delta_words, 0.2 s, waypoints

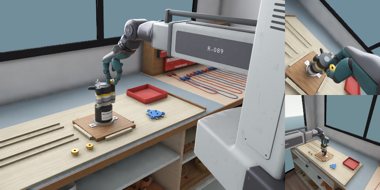R -100 372 1039, 2 100 0, -76 1 65, 15, tips 17 33 121, 24 61 123, 6 64 122, -8 29 65, -17 31 57. Base. Camera 572, 1 38 92, 100 -3 0

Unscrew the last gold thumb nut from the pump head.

R right 2 down 1 away 1 tipnear 1 ccw 29 tipleft 1 close 14t497512496i499495499m500495498r500500499l500500501 B500500500
